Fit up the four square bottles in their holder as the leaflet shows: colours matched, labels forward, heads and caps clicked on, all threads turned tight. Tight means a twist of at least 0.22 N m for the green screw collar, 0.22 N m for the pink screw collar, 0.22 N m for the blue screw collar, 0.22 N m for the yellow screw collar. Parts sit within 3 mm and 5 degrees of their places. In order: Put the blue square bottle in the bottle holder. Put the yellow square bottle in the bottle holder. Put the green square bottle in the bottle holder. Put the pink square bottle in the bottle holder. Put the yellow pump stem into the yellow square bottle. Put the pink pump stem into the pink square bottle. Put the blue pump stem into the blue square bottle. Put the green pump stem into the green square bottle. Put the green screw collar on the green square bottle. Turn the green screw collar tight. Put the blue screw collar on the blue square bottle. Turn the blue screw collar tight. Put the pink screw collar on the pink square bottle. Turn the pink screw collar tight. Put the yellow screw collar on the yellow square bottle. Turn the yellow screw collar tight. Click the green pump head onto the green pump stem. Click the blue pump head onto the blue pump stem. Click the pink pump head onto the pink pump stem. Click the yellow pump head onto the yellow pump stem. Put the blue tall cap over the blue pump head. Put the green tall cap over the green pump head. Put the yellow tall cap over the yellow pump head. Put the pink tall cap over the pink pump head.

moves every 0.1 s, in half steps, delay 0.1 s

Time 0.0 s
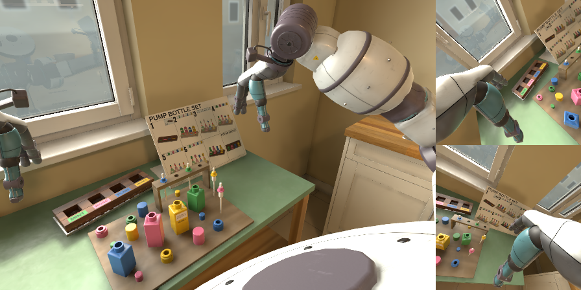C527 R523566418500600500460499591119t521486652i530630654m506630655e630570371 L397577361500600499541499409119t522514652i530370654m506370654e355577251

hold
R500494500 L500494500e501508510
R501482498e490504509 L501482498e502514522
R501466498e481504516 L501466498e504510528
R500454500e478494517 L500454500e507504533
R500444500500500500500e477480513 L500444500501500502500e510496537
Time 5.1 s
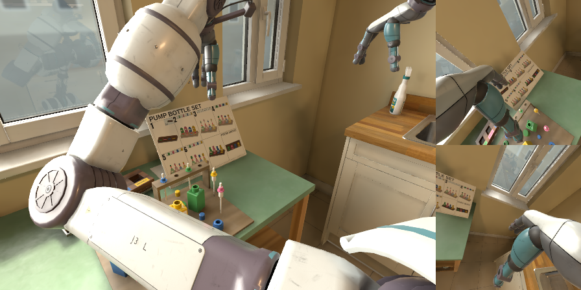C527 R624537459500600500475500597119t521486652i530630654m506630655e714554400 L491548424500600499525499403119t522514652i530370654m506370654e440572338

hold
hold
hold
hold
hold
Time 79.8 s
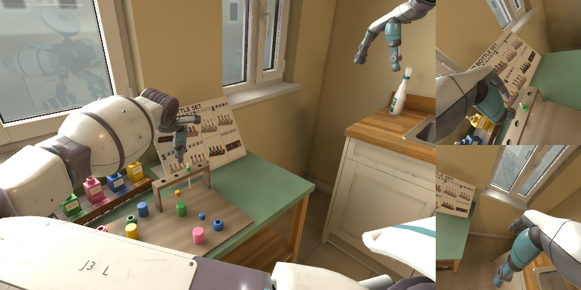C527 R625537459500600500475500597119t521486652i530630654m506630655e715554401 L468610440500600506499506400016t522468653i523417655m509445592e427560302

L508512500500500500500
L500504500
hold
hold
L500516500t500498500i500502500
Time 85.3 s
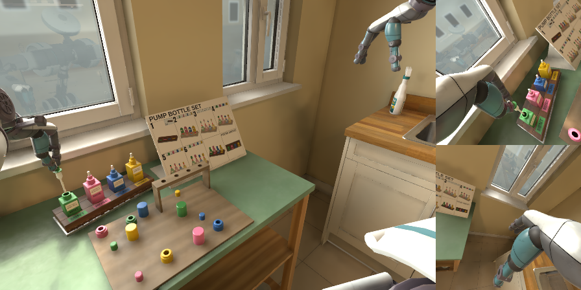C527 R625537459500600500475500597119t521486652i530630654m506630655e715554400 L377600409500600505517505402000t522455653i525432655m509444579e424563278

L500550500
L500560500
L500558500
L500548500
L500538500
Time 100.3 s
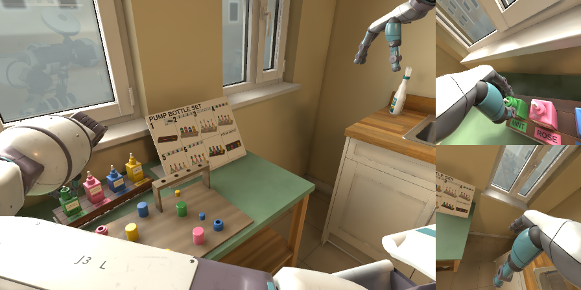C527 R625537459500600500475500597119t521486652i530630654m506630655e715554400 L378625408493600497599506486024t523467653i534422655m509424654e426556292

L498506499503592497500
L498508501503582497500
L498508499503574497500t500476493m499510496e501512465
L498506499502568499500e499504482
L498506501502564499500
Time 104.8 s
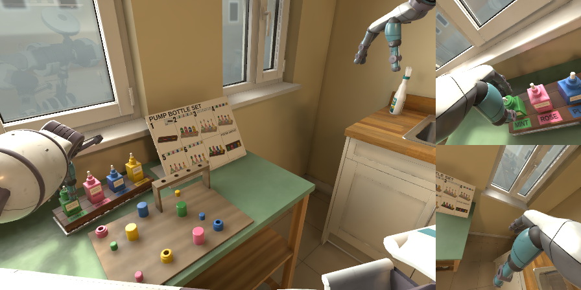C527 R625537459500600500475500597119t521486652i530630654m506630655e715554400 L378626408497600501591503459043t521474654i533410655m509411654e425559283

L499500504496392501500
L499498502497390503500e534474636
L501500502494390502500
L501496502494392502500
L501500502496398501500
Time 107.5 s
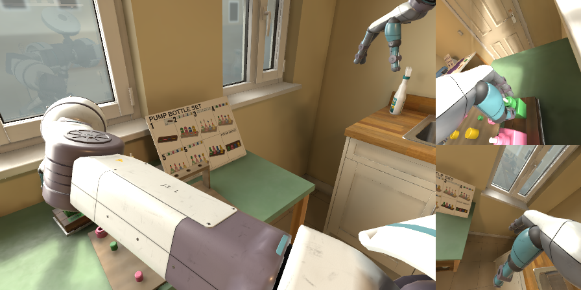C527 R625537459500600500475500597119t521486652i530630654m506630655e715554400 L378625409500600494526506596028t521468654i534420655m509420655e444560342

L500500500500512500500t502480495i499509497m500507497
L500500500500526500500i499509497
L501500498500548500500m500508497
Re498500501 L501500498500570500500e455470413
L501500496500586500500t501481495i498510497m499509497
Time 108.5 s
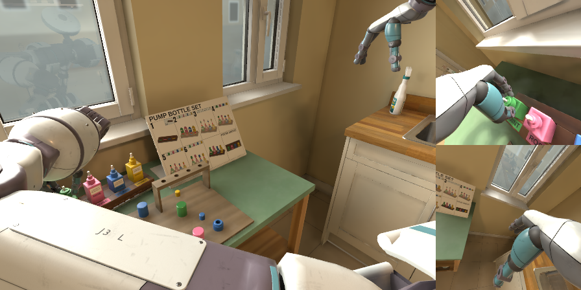C527 R625537459500600500475500597119t521486652i530630654m506630655e715554400 L378625409496600496598505517024t522465653i534421655m508420654e429553306

L499502496502602499500e481524389
L499502496501600498500
L499502498503592497500
L497502497503584497500
L495502497503576497500
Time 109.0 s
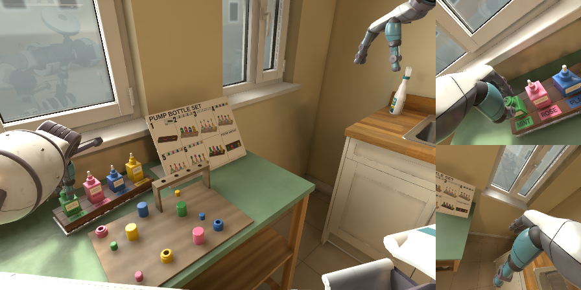C527 R625537459500600500475500597119t521486652i530630654m506630655e715554400 L378626409495600499576503435024t522465653i534421655m508420654e424560280

L497502497503568497500
L498502499501564498500
L496502499501562498500e502498508
L496502499501562498500
L496502499501564498500
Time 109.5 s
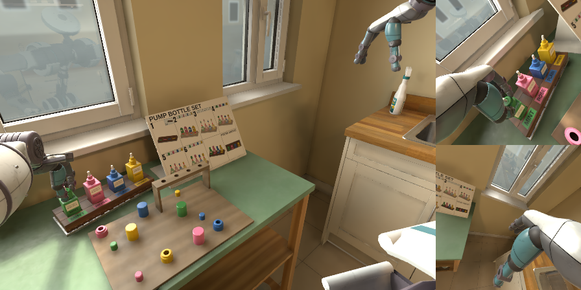C527 R625537459500600500475500597119t521486652i530630654m506630655e715554400 L378626408497600502526503403024t522465653i534421655m508420654e424562275

L498502499499566498500
L496502501499568498500
L496502501499566498500
L498502501499558498500e506500573
L498502501498544499500
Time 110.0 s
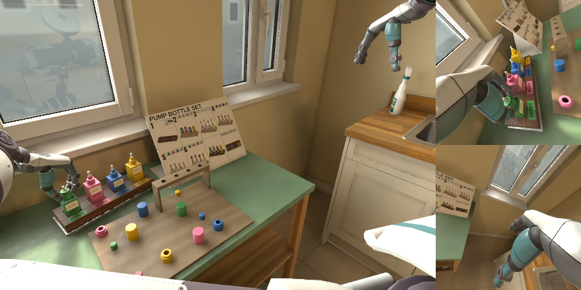C527 R625537459500600500475500597119t521486652i530630654m506630655e715554400 L378626408500600504468504405024t522465653i534421655m508420654e425563286

L498500501498524499500
hold
Lt501477493i498512496m500510496
hold
Lt500485496i499508497m500507497
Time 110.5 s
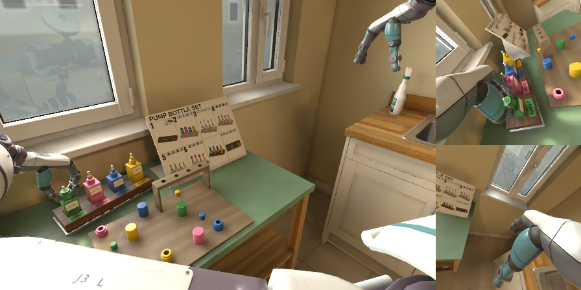C527 R625537459500600500475500597119t521486652i530630654m506630655e715554400 L378626408501600503454503411024t522465653i534421655m509420654e426563295

L500500500500498500500t500496500i500502500m500502500
Lt501500500i500499500m499500500
L500500500501496502500t501500500m500499500
L500502500501496502500t500500499i500499500
L500500500500494500500t500500499i500499500m500499500
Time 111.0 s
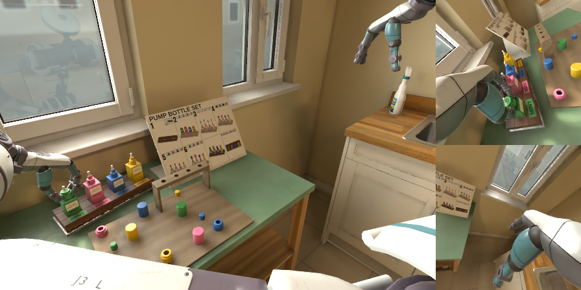C527 R625537459500600500475500597119t521486652i530630654m506630655e715554400 L378626408500600503456503410028t522467653i534419655m508419655e425563294

L500500500500488500500t500503500i500496500m500496500
L500500500500474500500t500508500i499490500m500492500
L500500500500458500500t500508500
L501500498502444499500t500504500i500496500
L502500499502436499500
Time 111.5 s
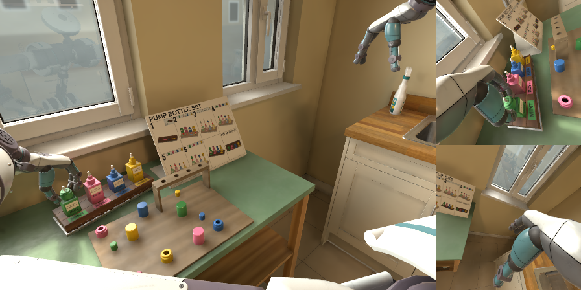C527 R625537459500600500475500597119t521486652i530630654m506630655e715554400 L378626408500600502478502402044t522475653i533409655m508411655e425563287

Re499500498 L502498501502434499500e498492447
L501498502502436501500
L501500502502438501500t500499500
L502504499502438501500m501500500
L502500501501436502500
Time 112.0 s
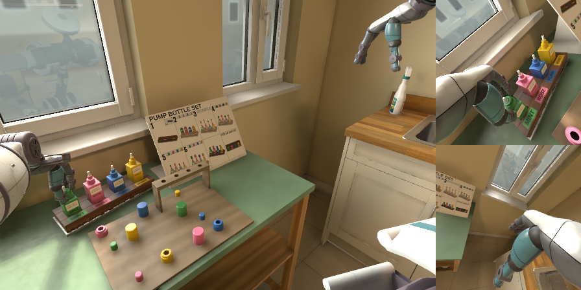C527 R625537459500600500475500597119t521486652i530630654m506630655e715554400 L378626408498600502535503406044t522474653i534410655m509410655e424562275

L501500502501432502500
L501498502501426502500e500502521
L501498502499420502500
L501500502499412502500
L501498504499402502500
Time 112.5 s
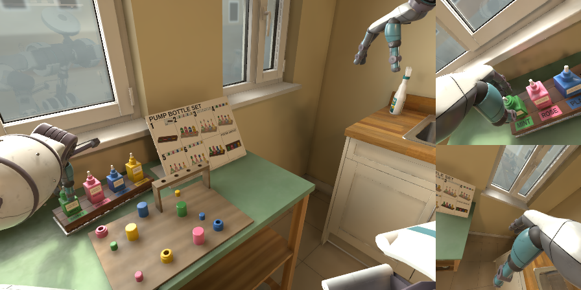C527 R625537459500600500475500597119t521486652i530630654m506630655e715555401 L378626408496600501585504447043t522474653i534410655m509410655e424562278

L501502502498394501500
L501500504496392501500e521480627
L501502504496392501500e530474637
L501500504494392502500
L501498502494394502500e544494637
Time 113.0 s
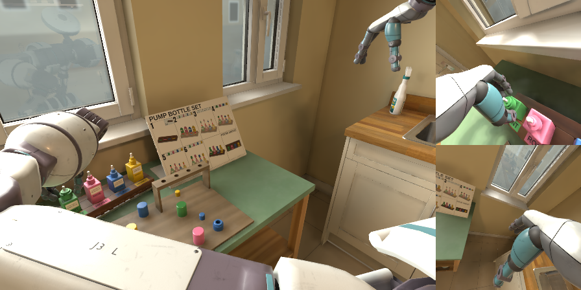C527 R625537459500600500475500597119t521486652i530630654m506630655e715554401 L378626409496600499592504538043t522474653i534410655m509410655e428558304

L501500502496398501500
L501498502496406501500
L502500501496416499500e557524617
L502502501496432499500
L502500499496452501500e548508574
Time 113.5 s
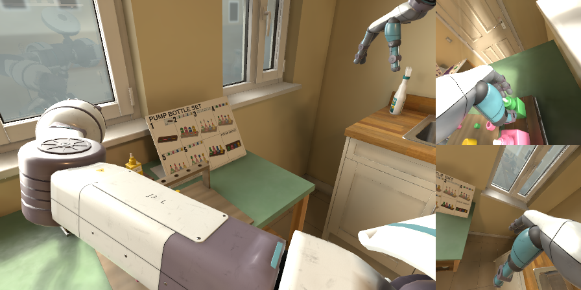C527 R625537459500600500475500597119t521486652i530630654m506630655e715554401 L377625409499600496534505594043t522474653i534410655m509410655e439560334

Re503496497 L502500499498472501500
L502496499500488500500
hold
hold
hold
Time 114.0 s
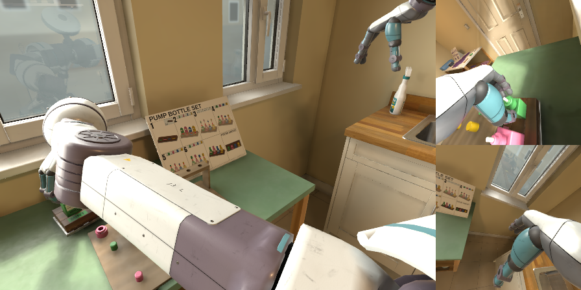C527 R625537459500600500475500597119t521486652i530630654m506630655e715554400 L378625409499600495516505599043t522474653i534410655m509410655e446562345

L501500502498502501500t500497500i500505500m500504500
Lt500496500i500506500m500506500
L500500500500502500500t500496501i500507500
Lt499496500i500507499m500506499
Lt499496500i500507500m500506500
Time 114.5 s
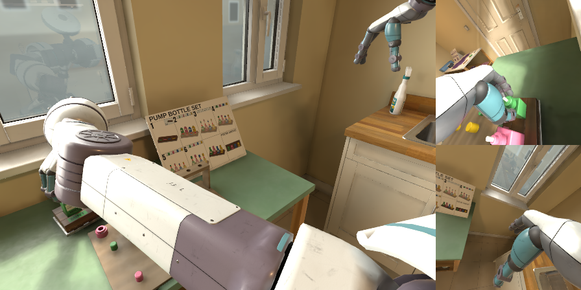C527 R625537459500600500475500597119t521486652i530630654m506630655e715554400 L378625409499600494518506598033t522470654i534417655m509416655e446562345

Lt500495500i500506500
Lt500499500i500501500m499500500
L501500502500502500500t501491498i499503498m499503498
L500500500500510500500t502482495i498508497m499507497
L500500500500522500500t502476493i498511496m500511496
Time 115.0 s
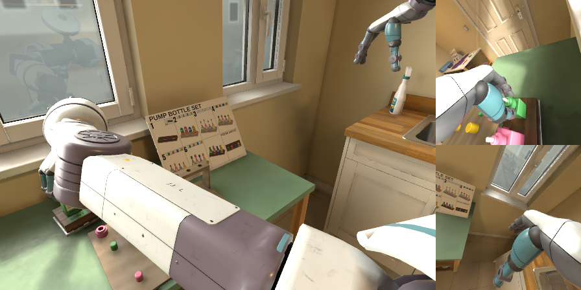C527 R625537459500600500475500597119t521486652i530630654m506630655e715554400 L378625409499600494519506598026t521467653i534421655m509420654e445562345

L499500498500544500500m500510496e465468441
L499500498500566500500i498513496m500511496
L501500496501582498500
L501500496501592498500
L499500496501600498500e451484377
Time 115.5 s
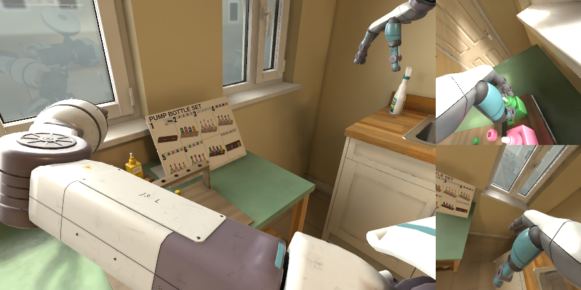C527 R625537459500600500475500597119t521486652i530630654m506630655e715554400 L378626409497600495566506575024t522466653i534421654m509421654e437555328

L499500498502604499500
L499500496502606499500e461508368
L499502496501606498500
L497502497503606497500e476522378
L497502497503604497500
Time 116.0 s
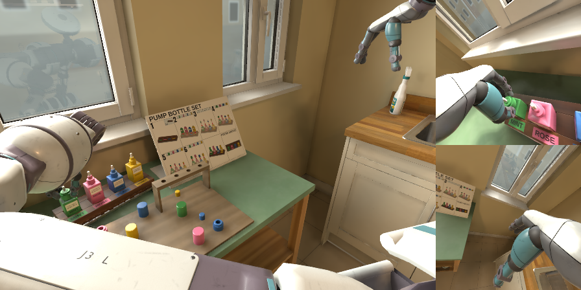C527 R625537459500600500475500597119t521486652i530630654m506630655e715554400 L378626408496600497600504491024t522466653i534421654m509421654e427555297

L497500497504596499500
L495502497504586499500
L496502499503578497500
L496502499501572498500
L496500499503566497500e501504487
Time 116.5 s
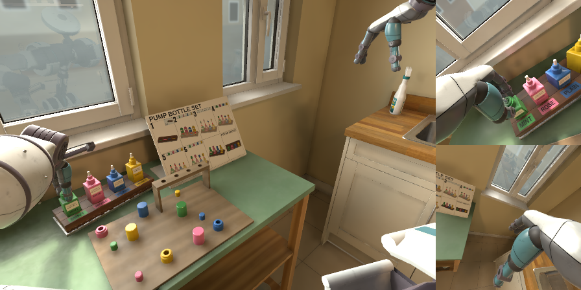C527 R625537459500600500475500597119t521486652i530630654m506630655e715554400 L378626409497600500563502423024t522466653i534421654m509421654e424561277

L496500499503564497500
L496500499501562498500t500477493
L496502499501562498500
L496502499499564498500
L494502500499566498500
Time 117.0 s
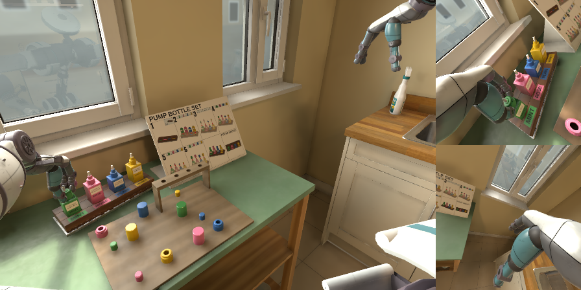C527 R625537459500600500475500597119t521486652i530630654m506630655e715554400 L378626408499600502511502401024t521466653i534421654m509421654e424562277

L496502501499566496500e502500568
L497502503499558496500
L497500503499544498500
L498500501499524498500
hold
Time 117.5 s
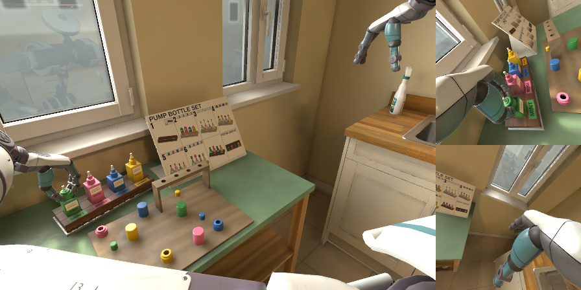C527 R625537459500600500475500597119t521486652i530630654m506630655e715554400 L378626409502600503463503407024t521466653i534421654m509421654e425563291

hold
L498502501498500501500
Lt500485496i499508498m500507498
L500502500500498500500t500497499i500502499m500502499
L498502499500496500500t500501500i500499500m500499500
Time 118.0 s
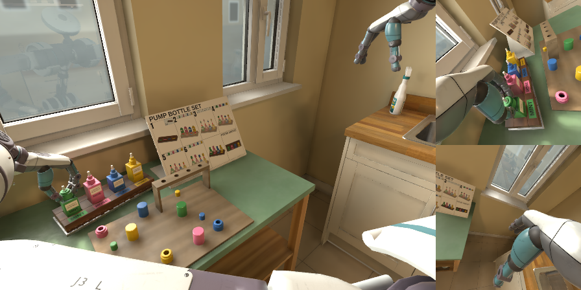C527 R625537459500600500475500597119t521486652i530630654m506630655e715554400 L378626409502600502462502408025t521466653i534421654m509421654e425563294

hold
L498502501500496500500t499500500i500499500m500499500
L500502500500494500500t500501500i500499500m500499500
L500500500500488500500t500503500i500496500m500496500
L502500499500476500500t500507500i499491500m500491500
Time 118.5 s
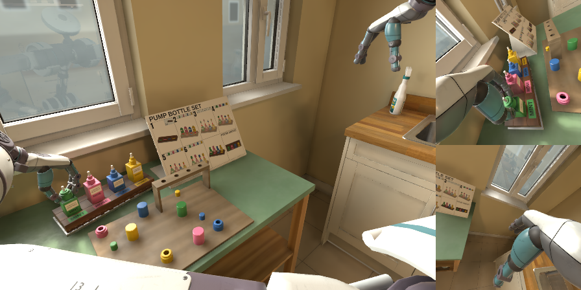C527 R625537459500600500475500597119t521486652i530630654m506630655e715554400 L377627409502600502466502406030t521469653i534419654m509419654e425563292

L502500499500460500500i499491500
Re499500498 L501500498501446502500t500503500i500495500e495492439
L502498499502438501500i500499500m500499500
L504498499502436501500
L504500501503436503500
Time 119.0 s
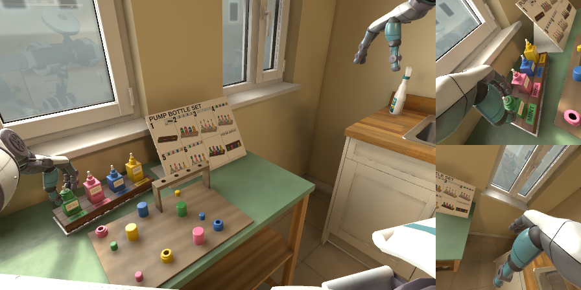C527 R625537459500600500475500597119t521486652i530630654m506630655e715554400 L377627408500600502509502400044t521474653i534410654m509410654e424562281

L502498501501438504500
L502498501501438502500
L502500501501434502500
L501500502501430502500
L501498502499422502500
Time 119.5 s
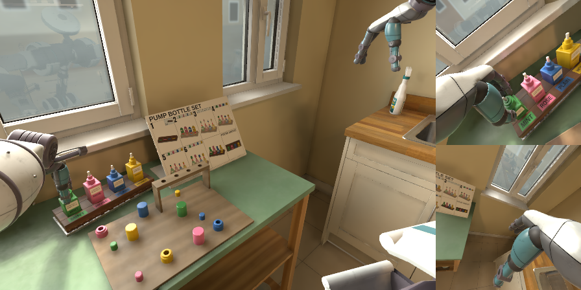C527 R625537459500600500475500597119t521486652i530630654m506630655e715554400 L378627408498600502562503422044t521474653i533410654m509410654e424562275

L501500502499416502500
L501500504499406502500
L501500504499400502500
L501500504497396503500
L501500502495396504500
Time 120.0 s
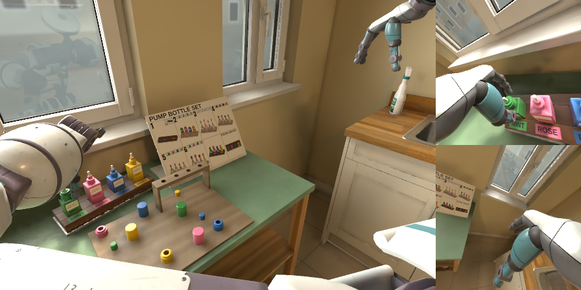C527 R625537459500600500475500597119t521486652i530630654m506630655e715554400 L377626409496600500600504491044t521474653i533410654m509410654e425559289

L501500504494396502500e535484633
L501500504496396501500e542484636
L501498502496398501500
L501498502496404501500
L502500501496412499500e554522620
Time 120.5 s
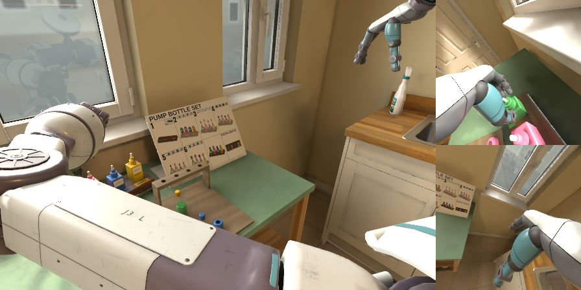C527 R625537459500600500475500597119t521486652i530630654m506630655e715554401 L377626409497600497567504574044t521474653i533410654m509410654e433557320

L502500501496422499500
L502500499496440499500
L502502499496460501500e543512565
L502500499498480501500
hold
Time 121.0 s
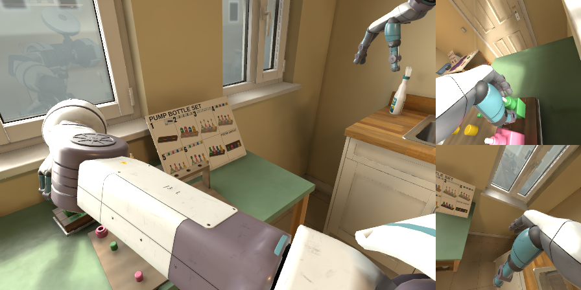C527 R625537459500600500475500597119t521486652i530630654m506630655e715554401 L377626409500600494519506598044t521474653i533410654m509410654e445562343

hold
hold
Lt500498500i500501500m500501500
L500500500500504500500t500495500i500504500m500504500
L500500500t500495500i500504500m500505500
Lt500495500i500504500m500505500
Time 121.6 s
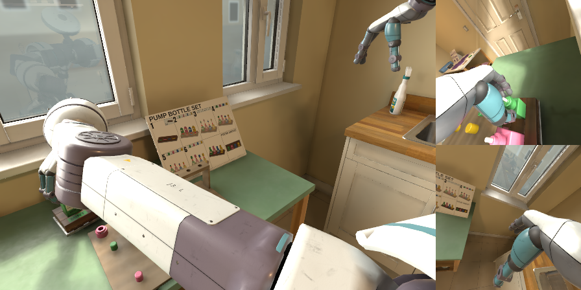C527 R625537459500600500475500597119t521486652i530630654m506630655e715554400 L378626409500600494519506598040t521472653i533412654m509412654e445562345

Lt500496500i500504500m500505500
Lt500496500i500504500m500505500
Lt500501500i500504500m500505500
Li500504500m500499500
L500500500500510500500i500504500m500499500
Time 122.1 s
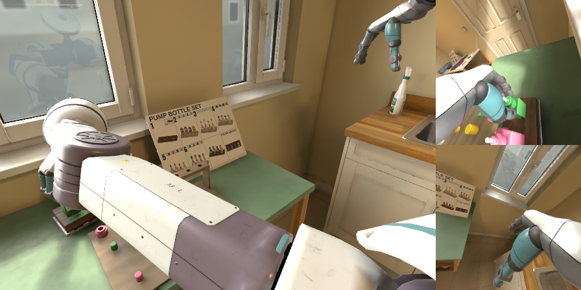C527 R625537459500600500475500597119t521486652i530630654m506630655e715554400 L378626409500600494520506598029t521468653i533418654m509419655e445562344

L500500500500524500500i500505500
L500500500500544500500t501493499i500502499m500504499
L499500498500564500500t502480495i499506498m499510497e454466417
L501500498500582500500t503468490i498512496m499515495
L501500498499594498500t503465487i498516494m499516493
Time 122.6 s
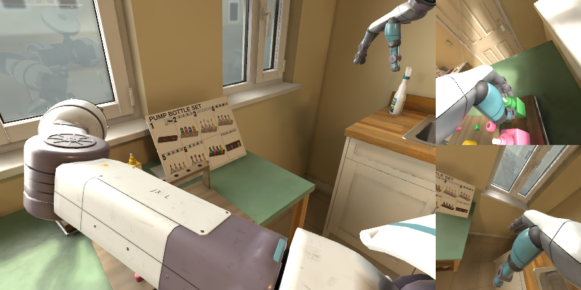C527 R625537459500600500475500597119t521486652i530630654m506630655e715554400 L377626409498600494548507588026t522467653i534421654m509420654e439558333

L501500498501600498500t502466488i498517494m499518493e452484379
L501500498501604498500t501467488
L501500498501606498500m500518492
L499500496503606497500e469516365
L499502496503606497500
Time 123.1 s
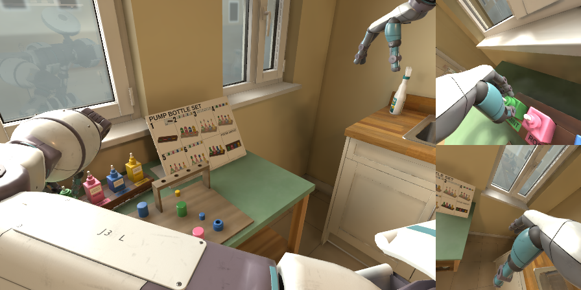C527 R625537459500600500475500597119t521486652i530630654m506630655e715554400 L378626409495600495598505517022t523464653i535423654m508420654e428555303

L499500496504604499500
L499500496504584499500
L497500497504560499500e497510445
L498502501503532497500
L498500501
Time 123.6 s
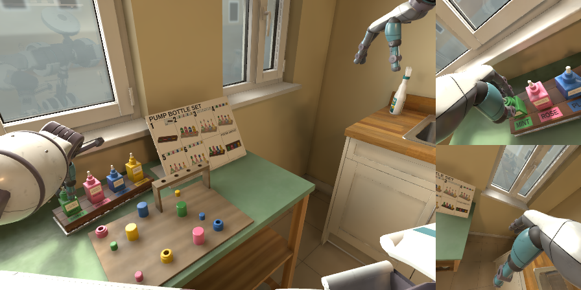C527 R625537459500600500475500597119t521486652i530630654m506630655e715554400 L378627409495600499581504442023t523465653i535423654m509420654e424560280

Lt499469489i497514495m499516493
Lt498476492i497511497m499513495
L498500501500504500500t498477493i497510497
L500500500500518500500
L499502498500534500500
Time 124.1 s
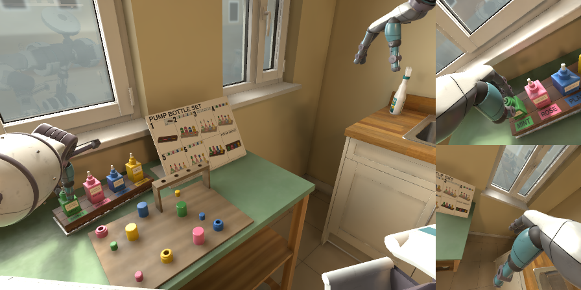C527 R625537459500600500475500597119t521486652i530630654m506630655e715554400 L378627409496600500578503437023t523465653i534423654m508420654e424560279

L499502498500550500500t499474492i498511497
L499502496500560500500t500469489i498514495m500516493
L499502496499564498500t500466487i498516494m500517492
L498502499499562498500
L498502499499560498500i497515495
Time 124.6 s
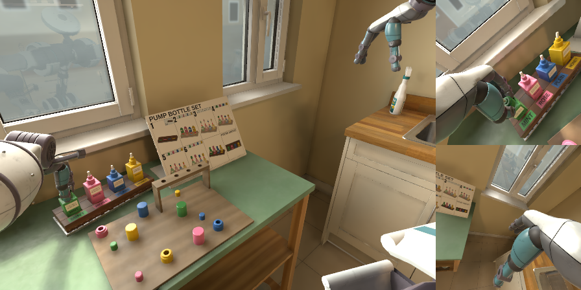C527 R625537459500600500475500597119t521486652i530630654m506630655e715554400 L378627408496600501544503410023t522465653i534423654m509420654e424562275

L498502499500556500500i497514495
L498502499499546498500
L498502499499534498500
L498502499499526498500e499496519
L498500499499524498500
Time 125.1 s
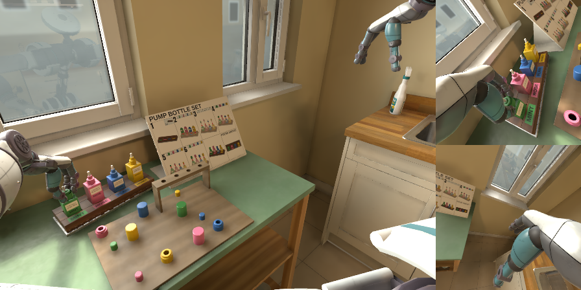C527 R625537459500600500475500597119t521486652i530630654m506630655e715554400 L378627408498600502501502400023t523464653i534423654m509421654e424563279

L500500500499524498500
L500502500500522500500t496467488i497517495m499517493
L499502498500522500500
L499500498498522501500
L498502501498522501500
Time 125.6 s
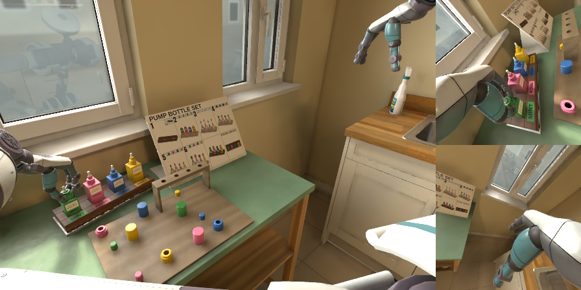C527 R625537459500600500475500597119t521486652i530630654m506630655e715554400 L378627408499600503482503402022t526464653i534422655m508421654e424563284

L498502501500524500500t493468488i497518494
L499500498500524500500
L499502498499524498500
L500502500498518499500
Lt490468487
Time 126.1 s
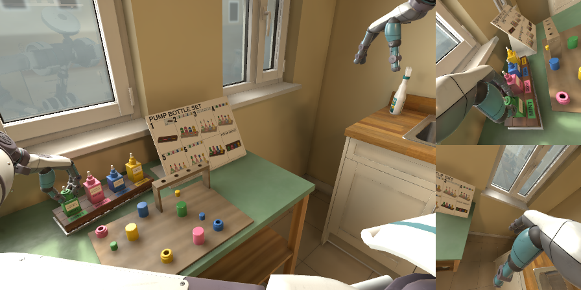C527 R625537459500600500475500597119t521486652i530630654m506630655e715554400 L378627408500600503464503407022t527463653i534421655m508422654e425564290

hold
hold
L499500498500504500500t495480494i498512496m500510496
L499500498500506500500t498495499i499503499m500503499
Lt500501500i500499500m500499500
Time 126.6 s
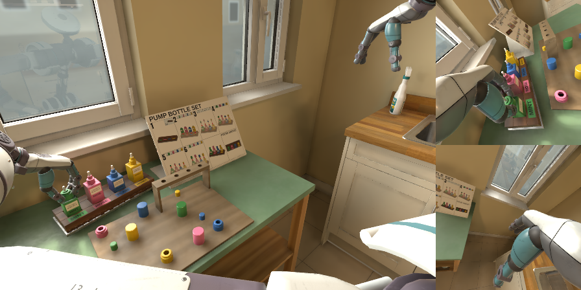C527 R625537459500600500475500597119t521486652i530630654m506630655e715554400 L378627408501600503461503408022t528464653i534421655m507422654e425564292

hold
Lt498501500m500499500e499494504
L500500500i500500499m500499500
L500494500501502502500t499503500i500497500m500496500
L500488500t496507500i499492500m501491500
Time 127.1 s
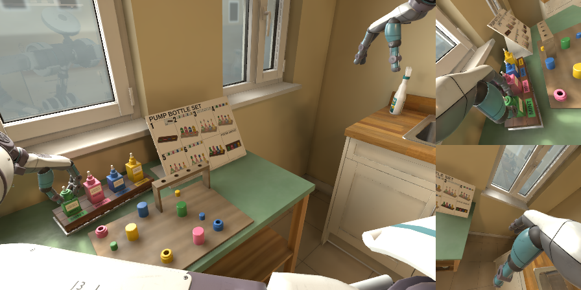C527 R625537459500600500475500597119t521486652i530630654m506630655e715554400 L378627408500600503459503409027t528466653i535418655m507419654e425563292

L500476500500498500500t494511500i499489500m502487500
L504462501t495510500i499490500
L520440498500494500500t497506500i500495500
L541426497500492500500
L575434492500486500500e496482435
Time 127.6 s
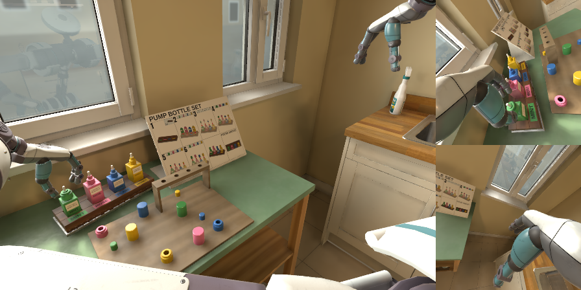C527 R624537460500600500475500597119t521486652i530630654m506630655e715554400 L381617408500600503462503408052t522478653i534406655m509406654e425562290

L607460489500480500500t499500500
L625486486500478500500
L631506486501476498500
L634520488501476498500
L636526487501476498500
